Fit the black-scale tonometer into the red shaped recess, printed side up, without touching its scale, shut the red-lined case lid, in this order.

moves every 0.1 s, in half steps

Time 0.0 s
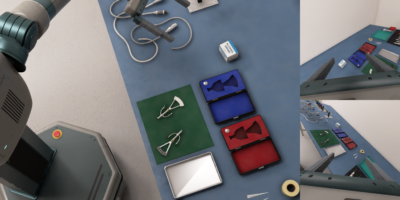C566 R487828289555554564583471452128e384844240 L492814446578552466462498408128e394835513

R497498499 L497498499
hold
L498500496500502500500
L500506491501504502500
L501512484502508504500e512504493
L503518476502510504500e519508488
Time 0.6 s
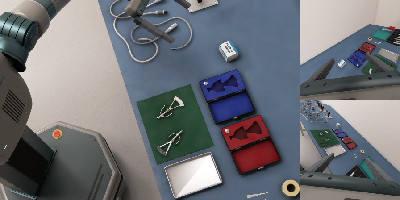C566 R487828289555554564583471452128e384844240 L493815445577553465460498408128e395835513

L506524468505514504500e524512485
L508530460505518506500e528512485
L509538452506522508500e534512482
L507542444505526509500e536514479
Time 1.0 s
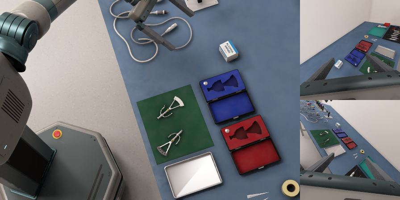C566 R487828289555554564583471452128e384844240 L494820439572557460452499412128e399837510

L507546435506530508500e541516474
L505550427506534508500e544514472
L504552417509538509500e552514470
L501554411509540509500e557514466
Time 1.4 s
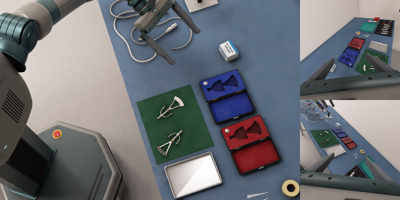C566 R487828289555554563583471452128e384844240 L495827430563561451439499420128e405840506

L499554403508544507500e561512461
L494554399510548506500e562512458
L491554394509550504500
L486554392511552503500
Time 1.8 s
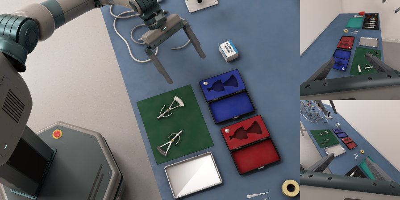C566 R487828289555554563583471452128e384844240 L496838412544567440420500440128e415842500

L483554391511554503500e572500453
L479552391511556503500e574494452
L475550393512558501500e576488451
L471548398511560499500e575484449
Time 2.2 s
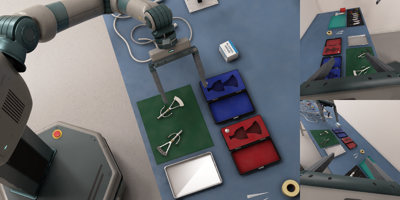C566 R487828289555554563583471452128e384844240 L494846397526571435407501464128e427841493

L468546404512560498500e574482447
L466546409512558498500e572476448
L466544418512556498500e570472449
L466544427512556496500e567468451
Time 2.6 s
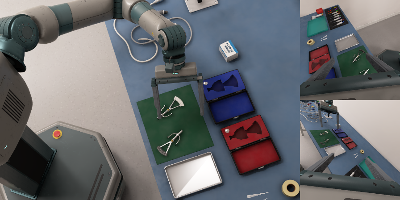C566 R487828289555554564583471452128e384844240 L488855380503576435400503500128e438837485

L468542440512554496500e565464452
L468540449512552496500e562462454
L473538458512548496500e558460456
L476536467512546496500e555458458
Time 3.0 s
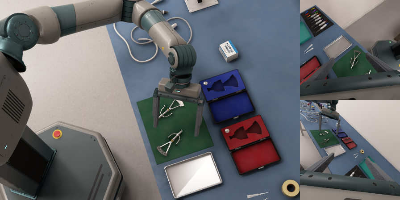C566 R487828289555554564583471452128e384844240 L484862371486580442405504530128e448831478

L481532476512542496500e552456461
L485530485512540496500e547456464
L488528490512536496500e543456466
L491524496512532496500e538458469
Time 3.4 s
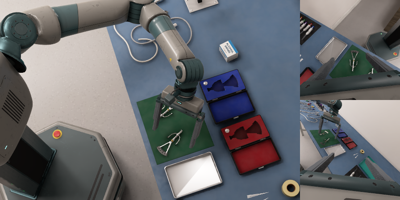C566 R487828289555554564583471452128e384844240 L481867367475584452414503551128e456824472

L494522501510528497500e534460471
L496518505510526497500e528464476
L499516507508522498500e525468478
L499512507508518498500e521472480
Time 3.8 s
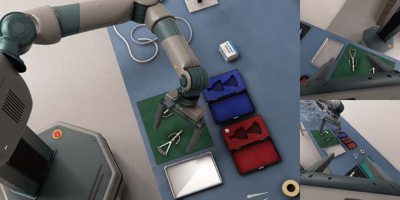C566 R487828289555554564583471452128e384844240 L481871368469587461423501564128e460818469

L499508507505514497500e517478484
L500506504505512497500e513482486
L500504504
hold
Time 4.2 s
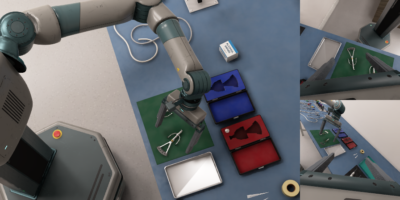C566 R487828289555554564583471452128e384844240 L481872368468588466428500569128e463815467

hold
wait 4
L496496500
hold
hold
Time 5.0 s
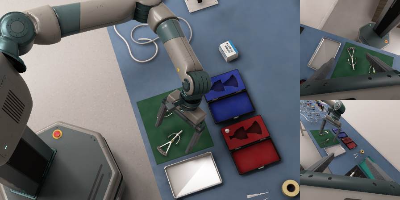C566 R487828289555554564583471452128e384844240 L481872369467588466428500569128e463815467

hold
L488506499500502500460
L479516500500502500460
L477528499500502500460
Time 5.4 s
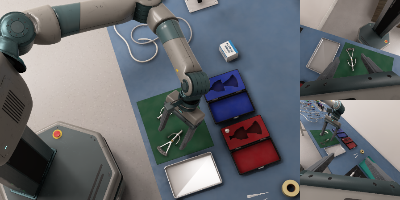C566 R487828289555554564583471452128e384844240 L479874368467588466429500570074e463815467

L484534499500500500468
L491536500
L494536501
L496530500
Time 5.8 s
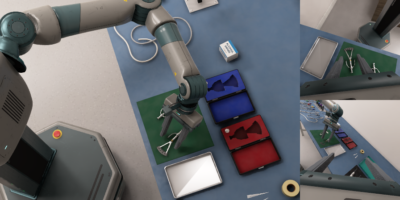C566 R487828289555554564583471452128e384844240 L478879368467588466428500570056e461818467

L497522499
L498512501
L498506501
hold
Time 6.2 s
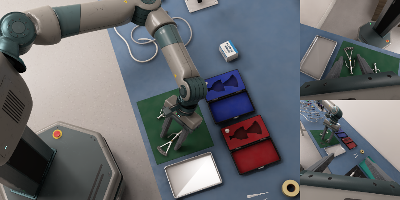C566 R487828289555554564583471452128e384844240 L478882368467588466428500570056e461819467

hold
hold
L500498500
L502496499500498500497
hold
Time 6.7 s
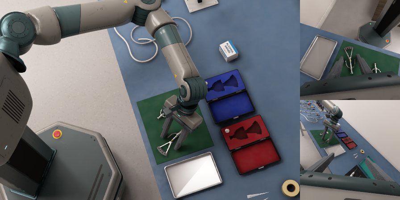C566 R487828289555554564583471452128e384844240 L478882368467588466428500570053e461819467

L500496500500498500497
hold
L498498501500500500497
hold
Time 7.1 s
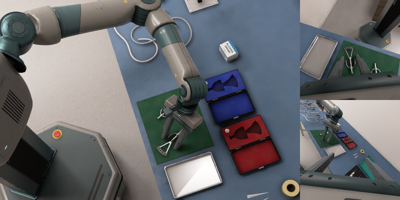C566 R487828289555554564583471452128e384844240 L478882368467588466428500569047e461819467

L498498501500500500497
hold
L498498501499500498497
hold
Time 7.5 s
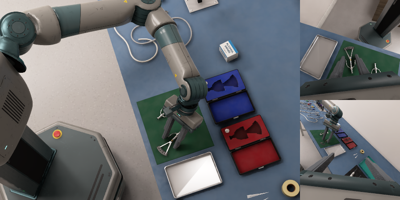C566 R487828289555554564583471452128e384844240 L478882368467588466428500569042e461819467

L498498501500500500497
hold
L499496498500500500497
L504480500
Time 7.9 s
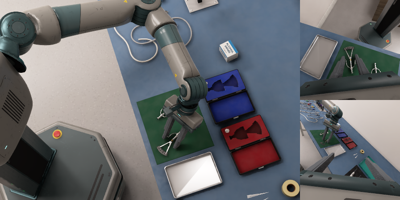C566 R487828289555554564583471452128e384844240 L478882368467588466428500569041e461819467

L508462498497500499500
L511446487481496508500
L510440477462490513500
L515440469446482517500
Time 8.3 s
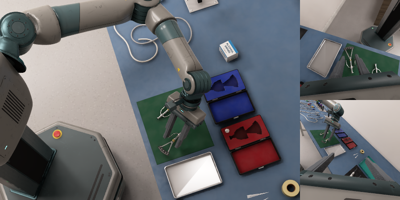C566 R487828289555554564583471452128e384844240 L480874366465582455426505567042e460818469

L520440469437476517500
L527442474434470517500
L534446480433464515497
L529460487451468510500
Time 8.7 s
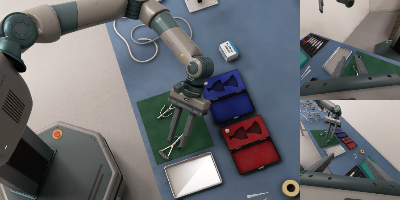C566 R487828289555554564583471452128e384844240 L484865362468558425415519550035e453825477

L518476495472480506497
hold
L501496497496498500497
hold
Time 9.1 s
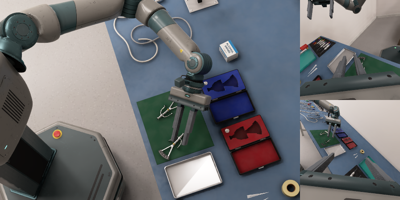C566 R487828289555554564583471452128e384844240 L486864361472551419412521543029e449827480

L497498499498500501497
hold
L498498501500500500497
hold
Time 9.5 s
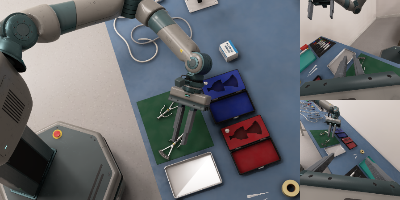C566 R487828289555554564583471452128e384844240 L486864361472551418412521543023e448828480

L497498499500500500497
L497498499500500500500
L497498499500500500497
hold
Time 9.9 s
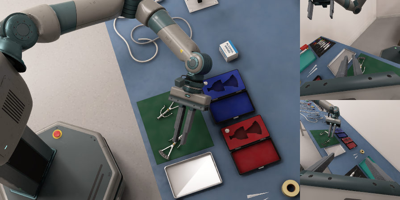C566 R487828289555554564583471452128e384844240 L486864361472551418412521543017e448828480

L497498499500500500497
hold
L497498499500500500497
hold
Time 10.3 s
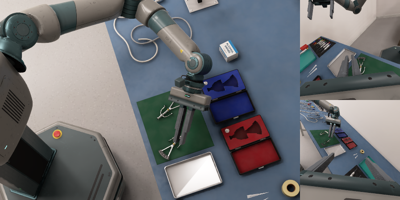C566 R487828289555554564583471452128e384844240 L486864361472551418412521543011e449828480

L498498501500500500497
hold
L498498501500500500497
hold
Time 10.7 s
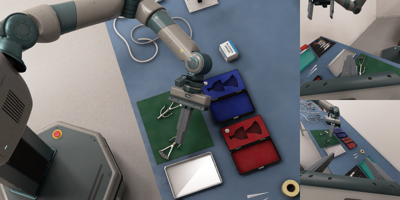C566 R487828289555554564583471452128e384844240 L486864361472551418412521543000e448828480

L494498501502502499532
L489500506504508503500
L484502508507514505531
L481504510510520511500
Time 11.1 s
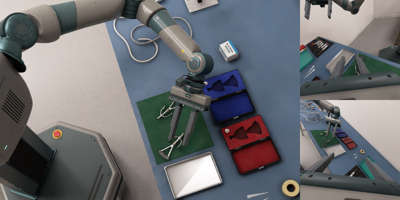C566 R487828289555554564583471452128e384844240 L485864362468552421414518547041e449827480

L478508509513522511510
L481510510515524512500
L481514510515526512505
L482520509517526511500
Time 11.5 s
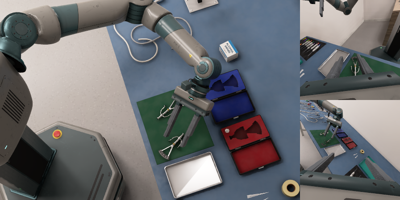C566 R487828289555554564583471452128e384844240 L482866364454555430420508559056e454827474

L485528510515524510500
L486536507513520507500
L490542507509514504500
L493542504
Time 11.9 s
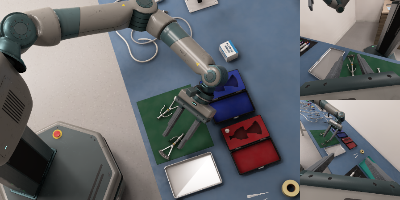C566 R487828289555554564583471452128e384844240 L480872365445557439427501568056e457827467

L495540503503504501500
L496538500
L498536501
L498532501
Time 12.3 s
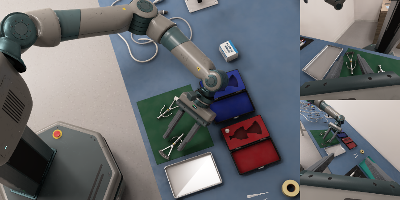C566 R487828289555554564583471452128e384844240 L480878365443557440428500569056e457830464

L498522501
L498512501
L497504499
hold
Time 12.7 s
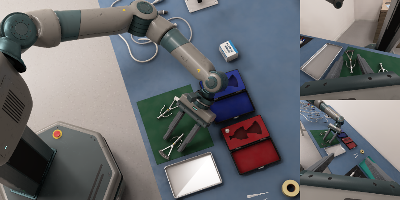C566 R487828289555554564583471452128e384844240 L480881365444557440427500569056e456831464

hold
hold
L498498501500500500497
hold
L498498501500500500497
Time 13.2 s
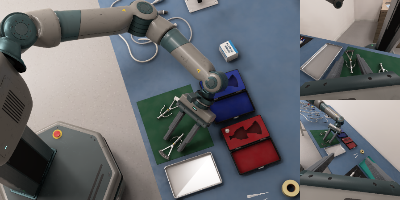C566 R487828289555554564583471452128e384844240 L480881365444557440427500569050e456831464

hold
L497498499500500500497
hold
L497498499500500500497
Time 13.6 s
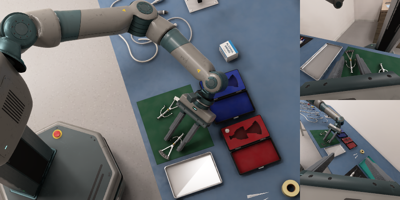C566 R487828289555554564583471452128e384844240 L480881365444557440427500569044e456831464

hold
L498498501500500500497
hold
L498498501500500500497
hold
L500488500502500499497
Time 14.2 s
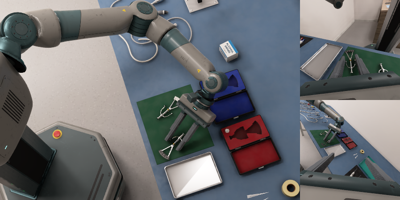C566 R487828289555554564583471452128e384844240 L480881365443557440427500569041e456831464

L504470500
L514454493495492498500
L526446482482476496500
L536450474471460497500
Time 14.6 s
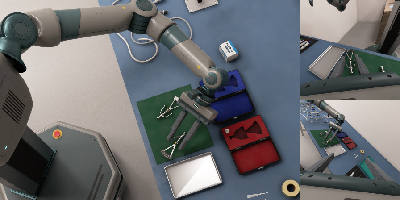C566 R487828289555554564583471452128e384844240 L483875363448555435423504564041e457830465

L544456477467446497500
L553462485465436503500
L561468495468432508500
L568474505471430513500
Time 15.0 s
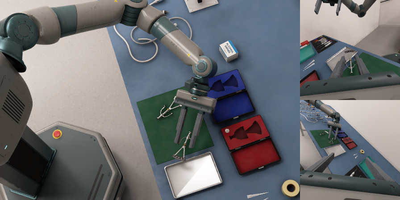C566 R487828289555554564583471452128e384844240 L491869361474541413406511533041e448834476

L574476511474430516500
L580478514476430519500e450518547
L584478514477430521500
L589478514478430523500
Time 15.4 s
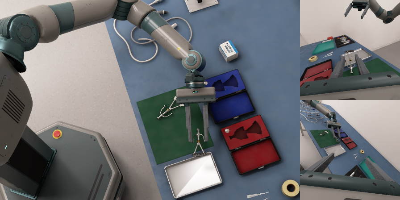C566 R487828289555554564583471452128e384844240 L504866363506528404400503495041e439837485

L592480515479430525500
L589482514481432524500
L583484511484436522500
L573486506488442520500
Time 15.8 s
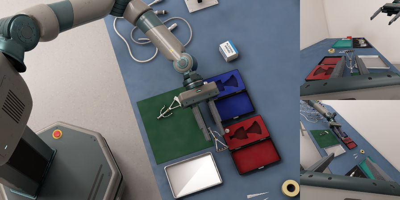C566 R487828289555554564583471452128e384844240 L519864365537522410409487459041e437836488

L564486505491450516500
L550488505491458514500e565404495
L544492511494462510500e557416488
L540494511496464509500
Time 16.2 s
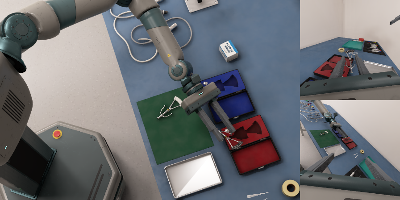C566 R487828289555554564583471452128e384844240 L527862366556521420423478440041e446822488

L549496511498458513500
L558498508498448517500
L564504509501436520500
L563510512505430522500
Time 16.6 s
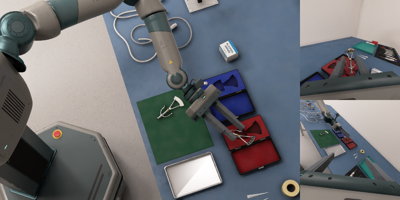C566 R487828289555554564583471452128e384844240 L536862367572524435441472424041e454813482

L554516512510428524500
L543518513516428526500
L532522513520430526500
L519526515523432526500
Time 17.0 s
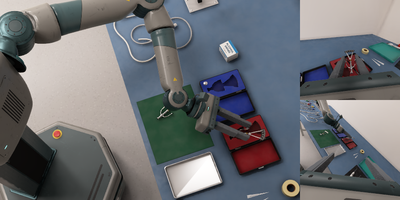C566 R487828289555554564583471452128e384844240 L544865369587538469479472406041e464810468

L508530516527434526500
L497528520530438527500
L488526520531444524500
L483522520527452522500
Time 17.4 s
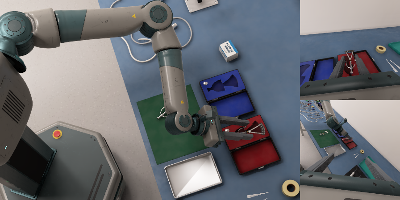C566 R487828289555554564583471452128e384844240 L545870373584553510518489402041e470811449

L482518516523464517500
L484516513515474512500
L489512508
L493506504505492504500
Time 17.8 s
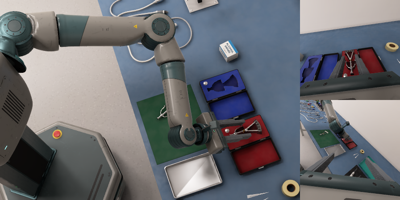C566 R487828289555554564583471452128e383844240 L543873375578557526532499405041e472812438

L496502502
hold
hold
hold
L501504502
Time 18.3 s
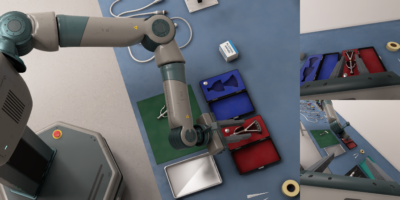C566 R487828289555554564583471452128e383844240 L543873375577558527533500406041e472812437

L503512501
L503518501
L502518499e500504491
L500516500
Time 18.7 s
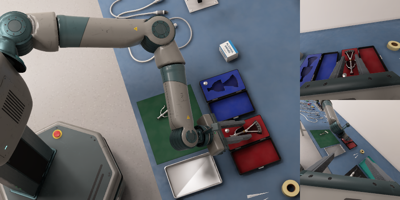C566 R487828289555554564583471452128e383844240 L543876375577558527533500406041e472813436

L498512501
L498510501
L498506501
hold
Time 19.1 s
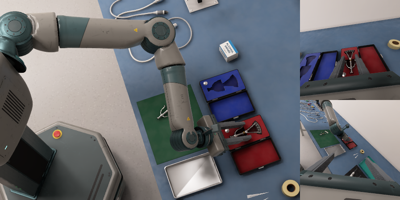C566 R487828289555554564583471452128e384844240 L544878375577558527533500406041e472814436

hold
hold
L498498501500500500511
hold
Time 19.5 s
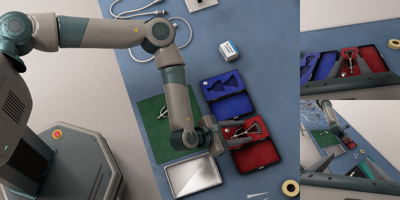C566 R487828289555554564583471452128e384844240 L544878375577558527533500406052e472814435

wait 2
L498496501
L499480494
L501464481499500498500
L511456444495504494500
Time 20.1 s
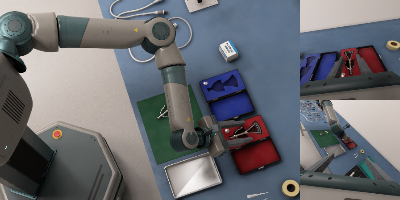C566 R487828289555554564583471452128e384844240 L544875373577558527533500406052e472813435

L522462409490508489500
L522476380
L516490367495504494497
L504502376503500501500
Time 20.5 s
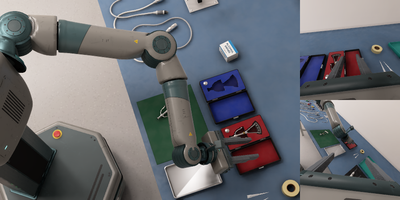C566 R487828289555554564583471452128e384844240 L548872355580555522530495405049e473813422

L494514395507496505497
L490522426508494507500
L492524455505496506497
L496518480
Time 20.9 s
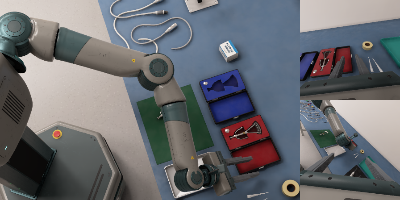C566 R487828289555554564583471452128e384844240 L547875342577557527533500406043e471815404

L497508495500500500497
hold
L498498501500500500497
L498498501500500500500
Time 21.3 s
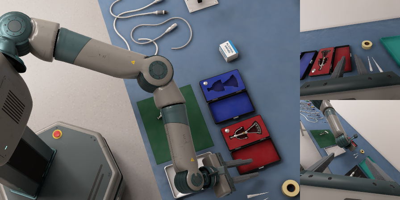C566 R487828289555554564583471452128e383844240 L547876342577557527533500406037e470815403

L498498501500500500497
hold
L499498503500500500497
hold
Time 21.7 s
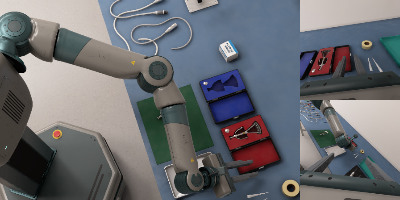C566 R487828289555554564583471452128e383844240 L547876342577557527533500406031e470815402

L499498503500500500497
hold
L499496503500500500497
hold
